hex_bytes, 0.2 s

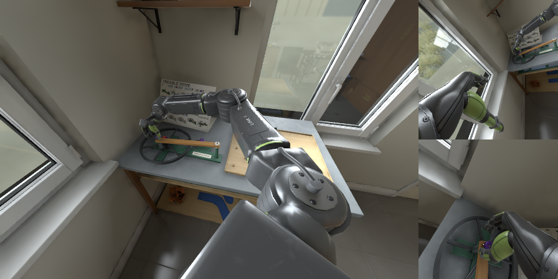R -289 477 548, 1 100 1, -91 0 42, 43, tips 13 16 124, 24 74 126, 6 74 125, -10 40 66, -21 39 59. L -319 119 -161, -10 97 24, 35 26 -90, 96, tips 15 12 123, 21 -106 124, 4 -106 125, -13 -107 122, -28 -104 102. Base. Head -48 42. Camera 618, 0 67 74, 100 0 0

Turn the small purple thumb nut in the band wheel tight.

87A6DF8018008008009588008008008008008008008008008008008008008008007F680D7FF8008008000008008008008008008008008008008008008008008008007FF7FD803800800
